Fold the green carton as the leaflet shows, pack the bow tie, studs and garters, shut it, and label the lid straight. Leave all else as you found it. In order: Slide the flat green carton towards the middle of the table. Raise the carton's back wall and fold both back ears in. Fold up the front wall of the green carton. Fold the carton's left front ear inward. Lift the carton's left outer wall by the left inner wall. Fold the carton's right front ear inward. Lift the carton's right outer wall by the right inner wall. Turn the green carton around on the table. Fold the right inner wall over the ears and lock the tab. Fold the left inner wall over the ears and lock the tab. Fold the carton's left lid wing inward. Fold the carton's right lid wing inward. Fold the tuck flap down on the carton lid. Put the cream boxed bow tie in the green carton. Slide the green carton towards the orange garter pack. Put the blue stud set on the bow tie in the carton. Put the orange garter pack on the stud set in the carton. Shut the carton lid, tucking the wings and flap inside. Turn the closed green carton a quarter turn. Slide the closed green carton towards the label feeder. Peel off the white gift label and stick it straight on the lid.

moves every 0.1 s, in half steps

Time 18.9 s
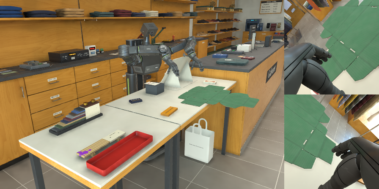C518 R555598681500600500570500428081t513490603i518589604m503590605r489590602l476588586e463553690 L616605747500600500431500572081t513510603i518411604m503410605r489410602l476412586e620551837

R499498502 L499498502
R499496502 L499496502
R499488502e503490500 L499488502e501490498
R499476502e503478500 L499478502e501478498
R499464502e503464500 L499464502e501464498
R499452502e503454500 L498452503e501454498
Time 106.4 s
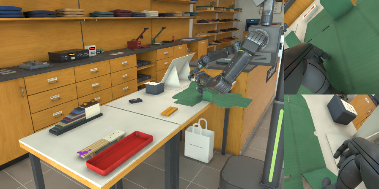C518 R607625729502600499400502491028t513511591i513568592m505536562r492534556l482533550e699559739 L612640669499600499464499407062t513511603i512409603m505463562r492466556l482467550e612592576

R538532529504516463500 Li502503501
R536532533504512473500 Li502503501
R535532537502506484500
R534534539
R531536536
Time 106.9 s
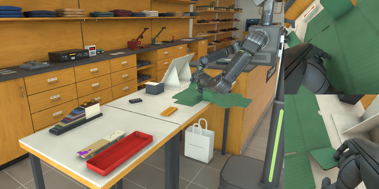C518 R615632736520598500402520498028t513511591i513568592m505536562r492534556l482533550e698559738 L612640669499600499464499407062t513511603i513409603m505463562r492466556l482467550e612592576

R526540533 Lt499491502
R521546529
R517550524
R510546517
R506538509
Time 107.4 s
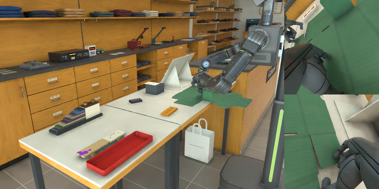C518 R619640741520598500402520498028t513511591i513568592m505536562r492534556l482533550e700562737 L612640669499600499464499407063t513511603i513409603m505463562r492466556l482467550e612592576

R504526505
hold
hold
R503504500i499501501 Lt499491502
R500488497
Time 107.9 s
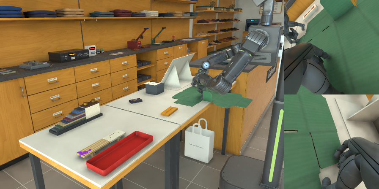C518 R619642741519598500402519498028t513511591i513567590m505536562r492534556l482533550e700563737 L612640669499600499464499407062t513511603i513409603m505463562r492466556l482467550e612592576

R494470491
R483452483i499501501e493474510
R470444477 Lt499492502
R456444469i500499500
R443446463i500499500
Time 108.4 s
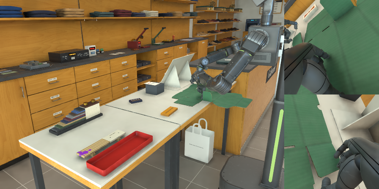C518 R614633737520598500402520498028t513511591i513568592m505536562r492534556l482533550e698559738 L612640669499600499464499407063t513511603i513409603m505463562r492466556l482467550e613592576

R435448457
R435452457
R451466468
R473480483 Lt499492502
hold
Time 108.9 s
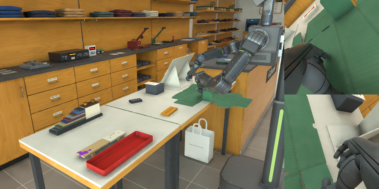C518 R605626731521598500402521498028t513511591i513567592m505536562r492534556l482533550e690557736 L612640669499600499464499407063t513512603i513409603m505463562r492466556l482467550e613592576

hold
hold
Lt499493501
R499504504500508497500
R501510516499522492500
R503514524498536486500 Lt499494501
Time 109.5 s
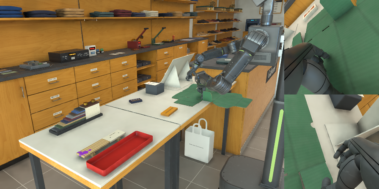C518 R604626731522597499403522504028t513511591i513567592m505536562r492534556l482533550e689557736 L612640669499600499464498407063t513511603i513409603m505463562r492466556l482467550e612592576

R505518531495544482500 Lt499495501
R504518532495548482500 Lt499495500
R506520533495548482500
R507520532495546482500 Li502504501
R508524530495542482500 Lt499494501
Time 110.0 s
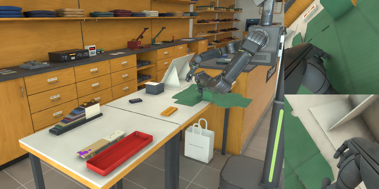C518 R606630737532594487412535533028t513511591i513567592m505536562r492534556l482533550e685558733 L612640669499600499464499407063t513511602i513409603m505463562r492466556l482467550e612592576

R507530525498536486500
R506540519498526489500 Li501504501
R506548512e481514482
R508552506
R510546500 Lt499493502
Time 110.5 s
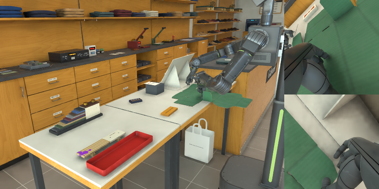C518 R607638740535591480420540544028t513511591i513567592m505536562r492534556l482533550e680561729 L612640669499600499464499407063t513512602i513409603m505463562r492466556l482467550e613592576

R513534495
R515520489
R519510484 Lt499493502
R515504479 Li502503501
R506502477 Lt499494501i502503501
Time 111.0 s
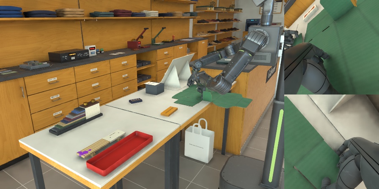C518 R610641738535592481420540545028t513511591i513567591m505536562r492534556l482533550e683563730 L612640669499600499464499407063t512512602i512409603m505463562r492466556l482467550e613592576

R496500475 Li502503501
R491496471 Li502503501
R492490470 Li502503501
R496478471
R504468473i501496498 Li502502500
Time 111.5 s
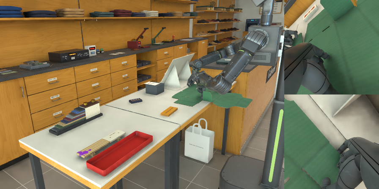C518 R610639734535592481420540546031t513511591i512572593m505536562r492534556l482533550e683562730 L612640669499600499464499407063t513512602i513410603m505463562r492466556l482467550e612592575

R508462474i501494498
R507468476
R505478479i502490497
R495490489i502488497m500501500 Lt498494501i502502500
R481500499i502487496 Li502502500
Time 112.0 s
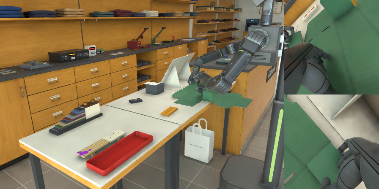C518 R611634733535592481421540546031t513511591i512575592m505536561r492534556l482533550e685560733 L612640669499600500464499407063t513512602i513410603m505463562r492466556l482467550e613592575

R468506507499494502500i503486496
R459508510499492504500i503485495
R454506502500484507500i503485495 Li503501500
R453504487502472511500
R454504472504462515500i503487495 Li506501501
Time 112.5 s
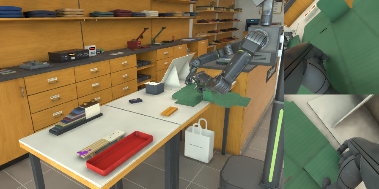C518 R604636734535592483418539541029t513511591i513570592m505535560r492534556l482533550e679561729 L611640669498600499465499406063t513512602i509409602m505463562r492466556l482467550e613592575

R453504459503456520500m500502503e480504483 Lt497494501
R453504452503454520500i503486494 Li508501501
R452504449503452520500m500503504 L505522496t494494501i508499500
R454504448503450520500 Li507496499
R454506448503450520500 Lt494495501i506493498
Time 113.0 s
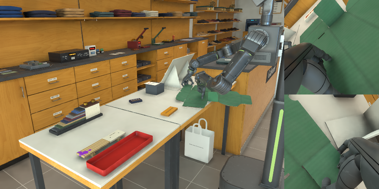C518 R596637728528596495406528517028t513511591i513570592m506535560r492534556l482533550e675562725 L612640669499600501464501407057t514509603i515416606m505463562r492466556l482467550e613592574

R461504455502458518500i503486493m499504505 Li504491496
R474502467501470513500i503485493 Lt495496500i502489495
R486500478 Lt495496500i500489495
Rm499505505 Lt494496500i499488494
Lt493496500i497487494
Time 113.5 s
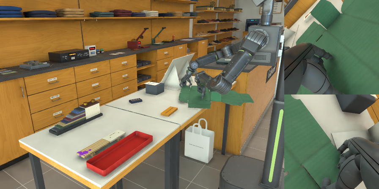C518 R590638724521598501402521501028t513511591i513569591m506535561r492534556l482533550e673564723 L612640668500600500464500407058t514509603i518414605m505463562r492466556l482467550e613592575

Ri503485493m499505506 Li497487493
Rm499505506 Li497488493
Rm499506506 Lt493496500i497489494
Ri503484493 Li498491494
hold
Rm500506506 Li497491495
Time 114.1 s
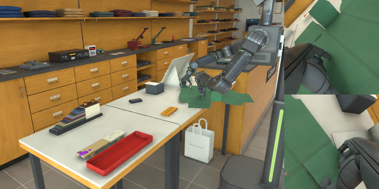C518 R590638724521598501402521501029t513511591i513570591m505536562r492534556l482533550e673564723 L612640668499600499464498407061t514510602i515409603m505463562r492466556l482467550e612592575

Li496492495
Lt493496500i496492495
Ri503483493m499506505 Lt493495500i496492495
R500498490 Li496493495
Ri504482493m499506505 Lt492495500
Li496494496
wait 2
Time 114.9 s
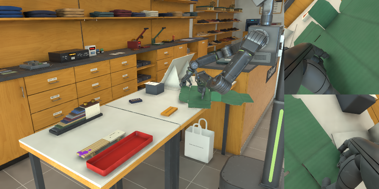C518 R590638724521598501402521501029t513511591i513570591m505537562r492534556l482533550e673564723 L612640668499600498464498407062t513510602i513408603m505463562r492466556l482467550e613592575

Ri504481493 Li497495496
hold
Ri504481492 Li497496497
Li497496497
Li497496497
Ri504480492 Li497496497
Li497496497
Li497497497
hold
hold
Ri504479492
Li497497498
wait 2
Li497498498
Rm500505505
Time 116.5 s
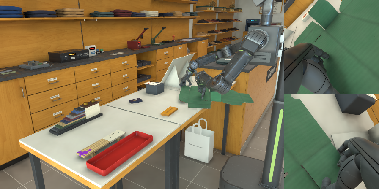C518 R590638724520598501402520501029t513511591i513567592m505539564r492534556l482533550e673564723 L613640669499600499464498407062t513511602i513409603m505463562r492466556l482467550e613592575

Rm500504505
Rm500503505
hold
Ri504482492m499501504
Ri504483492
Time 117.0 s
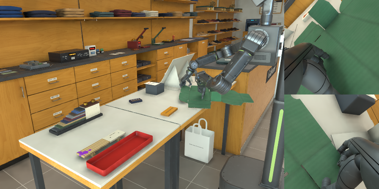C518 R590638724520598501402520501030t513511591i513567592m505540565r492534556l482533550e673564723 L613640669499600499464498407062t513511602i513409603m505463562r492466556l482467550e613592575

Rm500500503 Li498498498
Rm500500502 Li498498498
Ri503484492 Li498498498
Rm500500501 Li498498498
Rm500499501 Li498499498
Ri503485492
Rm500499500
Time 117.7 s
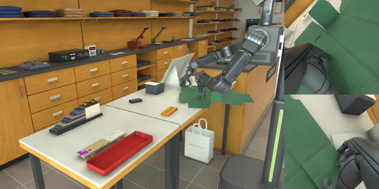C518 R590638724520598501402520500028t513511591i513566592m505538565r492534556l482533550e673564723 L613640669499600499464498407062t513511602i513409603m505463562r492466556l482467550e613592575

Ri503486492m500499500
Rm500499499
Ri503487493 Lt492494500
Rm500498499
Ri503488493m500498499
Ri503489493
Rm500498498 Li497499498
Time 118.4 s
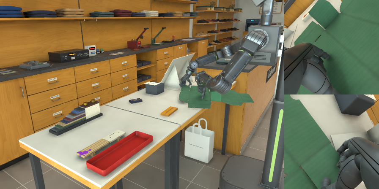C518 R589638724520598501402520500028t513511591i513565592m505538564r492534556l482533550e673564723 L613640669499600499464499407062t513511602i513409603m505463562r492466556l482467550e613592575

Ri503490493
Rm500497498
Ri503491493m500497497
hold
Ri502492494
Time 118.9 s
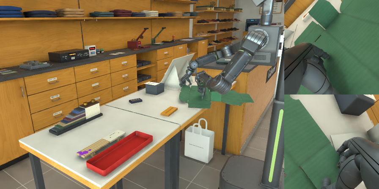C518 R589637724520598501402520500027t513511591i513564591m505537563r492534556l482533550e673564723 L613640669499600499463499407062t513511602i513409603m505463562r492466556l482467550e613592575

Ri502493494
Ri502494494
Li497499499
Ri502494495
Ri502495495 Lt491494501
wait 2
Ri502495496m501497497 Li496499498
Ri502496496 Lt493494500
Lt494494500
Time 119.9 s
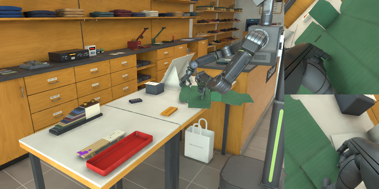C518 R590637724520598501402520500027t513511591i513566591m505537563r492534556l482533550e673564723 L613640669499600499463499407062t510511602i513410603m505463562r492466556l482467550e613592575

Ri502496496m500497497 Lt495494500
Ri502496496
hold
Ri502496497
Lt496495501
Ri502496497 Lt497494501
Li497498498
Ri502497497 Lt498494501i497498498
Lt498495501i497498498
Rm499498496
Ri502497498 Lt499495501
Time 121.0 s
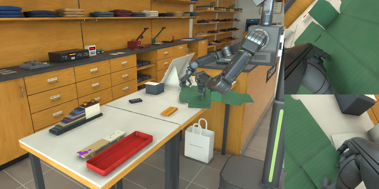C518 R590638723520598501402520500028t513511591i513567591m505536563r492534556l482533550e673564723 L613640669499600499463499407062t511511602i513409603m505463562r492466556l482467550e613592575

hold
Lt499495501
Rm500499498 Lt500495501
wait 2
Lt500495501i496498498
hold
Lt501495501i496498498
Rm500499499 Li496498498
Lt501496501i496498498
Ri502496498 Li496498498
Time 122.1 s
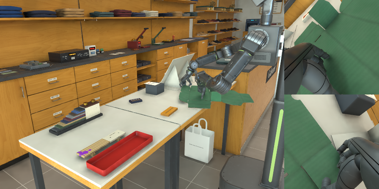C518 R590638723520598501402520500028t513511591i513568591m505536562r492534556l482533550e673564723 L612640669499600499463499407062t511511602i513409603m505463562r492466556l482467550e612592575

Rm501499499 Lt502496501i496498498
Li496498498
Ri502495498 Li496498498
Li496498498
Li496498498
Rm500500499 Lt503496501i496498498
Li496498498
Li496498498
Rm499499499 Li496498498
Ri502494497
Lt503496501i495498498
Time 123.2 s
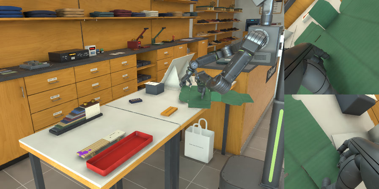C518 R590638723520598501402520500029t513511591i513568592m505537562r492534556l482533550e673564723 L612640669499600499462499407062t512511602i513409603m505463562r492466556l482467550e612592576

hold
hold
Lt504496501
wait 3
R504504498500500500500 L500518497i495497498
R507506505501502498500i502493497 L500516497t504496501
R514506512501508498500m500500499 L498512499
R525504520501512498500m501500500 L501508498i497500499
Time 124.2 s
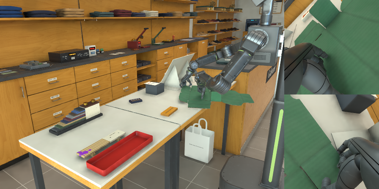C518 R591639724521598501402521502027t513511591i514566591m505536561r492534556l482533550e673564723 L612640669498600498463497407063t513510603i510405601m505463562r492466556l482467550e612592576

R533502526502518501500m500500501 Li498502500
R539498528500522503500i501496497 Li499504501
R541498529499524502500i500498498m500501502 L501508496i500504501
R544496528499524502500 Li501503501
R545498527500524500500i499500499 Lt502499500
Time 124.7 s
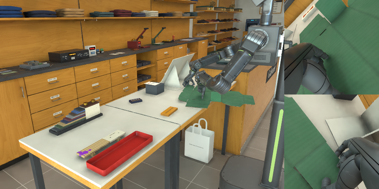C518 R598639730520598498404520516027t513511591i514564590m505537562r492534556l482533550e681564728 L612640669498600498463498407059t514507603i511408602m505463562r492466556l482467550e612592576

R546498525500526500500i499500499e538492526 Li501502500
R547500523500526500500i499501500 Li500502500
R547500523500526500500 Li500502500
R547500521500526500500i499500500 Lt501499500i499502500
R546500518500524500500i499500500 Li499503500
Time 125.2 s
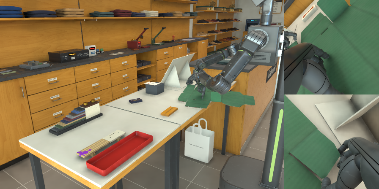C518 R607639734520598495408520533028t513511591i513566590m505537563r492534556l482533550e689563733 L612640669499600498463498407059t514507603i513408603m505463562r492466556l482467550e612592576

R534500511500518500500 Lt500499501
Ri500501501m500500499
Ri500501501
Ri500501501
Lt500499500
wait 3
R500498497
hold
R499498494 Li500502500
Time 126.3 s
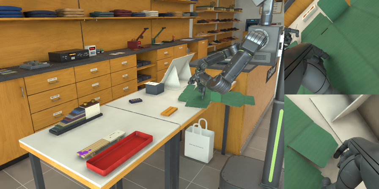C518 R610639735519598493410520539028t513511591i513567592m505537562r492534556l482533550e693563735 L612640669499600498463498407059t514507603i513409603m505463562r492466556l482467550e612592576

Lt499499500
R500498497 Li500502500
Li499502500
hold
hold
hold
hold
Lt498499500
hold
hold
hold
hold
Li500501500
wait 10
Lt497498500
hold
hold
hold
Li499502500
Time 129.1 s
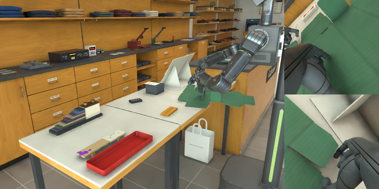C518 R610639735519598494410520539028t513511591i513567592m505537562r492534556l482533550e693563735 L612640669499600498464498407059t513507603i513409603m505463562r492466556l482467550e612592576

hold
Lt497498501
hold
hold
Lt497499500i500502500
Li500502500
Li500502500
Li500502500
Li500502500
Li500502500
Li500502500
Li500502500
Li500502500
Li500502500
Li500502500
Li500502500
hold
hold
hold
hold
hold
hold
hold
Lt498499500
hold
hold
Li499502500
hold
hold
hold
hold
hold
hold
hold
hold
hold
Li500501500
hold
hold
hold
hold
Lt497499500
hold
hold
hold
hold
hold
hold
hold
Li500502500
Li500502500
hold
hold
hold
hold
hold
hold
hold
hold
hold
hold
hold
hold
hold
hold
Li499502500
hold
hold
hold
Li500501500
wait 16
Li500502500
Li500502500
hold
hold
hold
hold
hold
hold
hold
R500498500
R505494511
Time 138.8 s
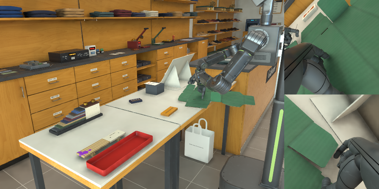C518 R610639735519598494410520539028t513511591i513567592m505537562r492534556l482533550e693563735 L613640669499600498464498407059t513507603i513409603m505463562r492466556l482467550e612592576

R509484519
R509462521
R505444513
R496436502498496499500
R484442488500490497500 L498510496500502500500
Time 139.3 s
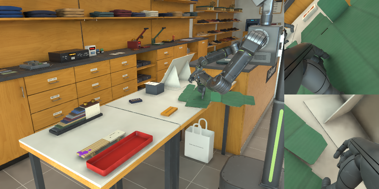C518 R612632738519598494410520539028t513511591i513567592m505537562r492534556l482533550e695559737 L613640669499600498464498407059t513507603i513409603m505463562r492466556l482467550e612592576

R465460473498482496500 L490510503500508500500
R448480459497476493500 L483510510500516500500
R436494448497470493500e427496471 L476510517500524500500i500501500
R430502443499468492500 L472510522499526502500
R427504441499466492500 L473510525499526502500
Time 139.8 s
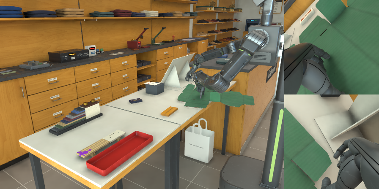C518 R602627731524597496406525523028t513511591i513567592m505537562r492534556l482533550e685558734 L610640671499600499454498411059t514508603i514410604m505463562r492466556l482467550e610590580

R427506441499466492500 L473510525499526502500t496498499i498500499
R429506441497466493500 L474510523499526502500t496498500
R434510444497468493500 L477508523499526502500t495498500i497499499
R448524459498474496500 L483508517
R464536475500484497500 Li497498498
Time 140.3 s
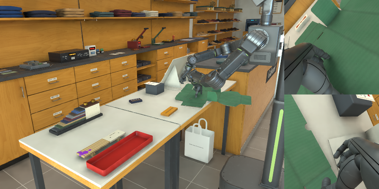C518 R589629720530595500405530502028t513511591i513567592m505537562r492534556l482533550e669559722 L605640676498600499440499420059t512508603i513411604m505463562r492466556l482467550e607588588

R482534487 L495508504499504502500t498497500
R493520495500496500500 Lt498498500i498498498
Lt499498500
R500502500 Lt499498500
hold
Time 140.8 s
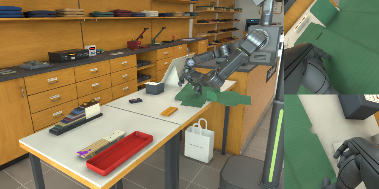C518 R586633719530595501405530498028t513511591i513567592m505537562r492534556l482533550e666561718 L605640676498600499438498421059t512508603i513410603m505463562r492466556l482467550e607587589

hold
Li498498498
hold
Lt499498500
Li499498498
Lt500498500
Lt500498501i499498498
hold
Li498498498
hold
Lt500498500
hold
Li498497498
hold
Lt501499500
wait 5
Li498498498
Li498498498
Lt501499500i498498498
Li498498498
Li498498498
Li498498498
Lt502499500i498498498
R499502494 L502504501i498498498
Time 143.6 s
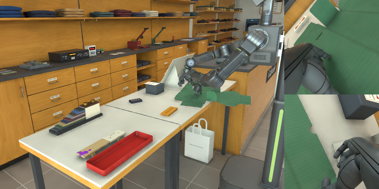C518 R586633719530595501405530498028t513511591i513567592m505537562r492534556l482533550e666561718 L605640676498600499438498422059t513508602i513409603m505463562r492466556l482467550e607587589

R490508483500500503500 L502492501t502499501i498498498
R481514472501500506500 L506482499497496500500i498498498
R475516463500500507500 L511476498500486500500t500501501
R477518459500500507500 L522478493501476498500t499503500i500498499
R482520463 L534488490504464498500i501500500
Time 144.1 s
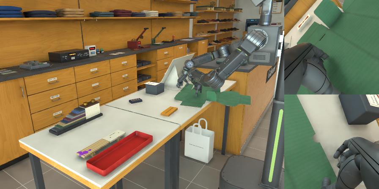C518 R582636714527596501404527498028t513511591i513567592m505537562r492534556l482533550e663563714 L606637676498600499444498417060t514509603i511411603m505463562r492466556l482467550e607588587

R489522470501498506500 L541496487504458498500t499502500i502500500
R497526483 L545500488506452499500i501500500
R501524491 L547502489506452499500
L546504491507452497500
R507510497 L540506492505458496500
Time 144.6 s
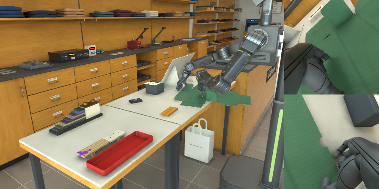C518 R581641711526597501403526497028t513511591i513567592m505537562r492534556l482533550e662565709 L614637674499600502470501405060t513511603i513414605m505463562r492466556l482467550e613593578

R510508497 L529514494504470498500
R513510495 L518522495503482500500
R515508493 L508530499
R517504493 L506530499
R520504492 L502526497
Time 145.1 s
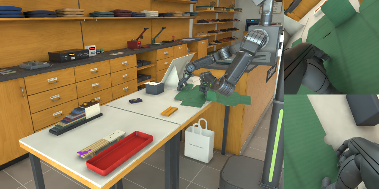C518 R583642710525597502403525497028t513511591i513568591m505537562r492534556l482533550e663566711 L618640674500600503484503401062t511513602i512414605m505463562r492466556l482467550e619596576

R517502493e510498517 L501524496t501497501i500496499
Lt502496502i501495499
Lt503495502
Lt503494502i501495498
Rm500499500 Li501495498
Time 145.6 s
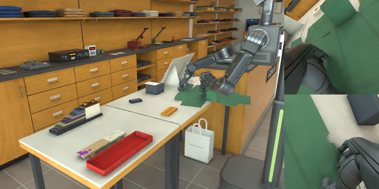C518 R585642709525597502403525497029t513511591i513568591m505537562r492534556l482533550e665566713 L617640674499600502484502401063t511514602i512413604m505463562r492466556l482467550e618596577

Lt503494502i501495498
Lt503493503
Lt503492503i501494498
hold
Lt504491503
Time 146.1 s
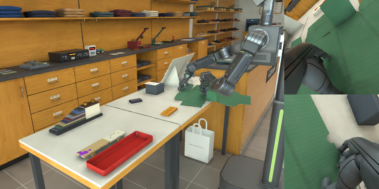C518 R585642709525597502403525497029t513511591i513568591m505537563r492534556l482533550e665566713 L617640674499600502484502401064t512513602i513409603m505463562r492466556l482467550e618596577

Ri500498501 Li501496498
L502524497498502499500t504490503i501498499
L501524498493502500500
R506498499 L501524498493502500500t504489503i501499499
R507492500498502499500 L501524498
